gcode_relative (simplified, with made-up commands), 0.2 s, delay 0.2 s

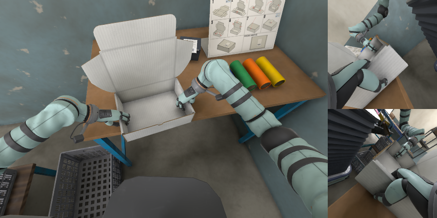R 468 -73 821, 1 -1 -100, -30 95 -2, 3, tips 13 25 104, 19 40 104, 4 41 105. L 378 184 827, 5 -13 -99, -38 92 -14, 8, tips 14 -40 100, 18 -60 105, 4 -62 104. Base. Head 2 50. Camera 143 2 1335, 53 2 -85, 3 -100 0

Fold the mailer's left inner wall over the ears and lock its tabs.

T1 G91 G1 X0.0 Y0.0 Z0.0 A0.0 B0.0 C0.0 S0.0
T1 M100 (thumb) -1.4 -0.2 0.6
T1 M100 (middle) 0.6 -1.9 -1.4
T2 G91 G1 X0.1 Y0.9 Z0.1 A0.0 B0.0 C0.0 S0.0
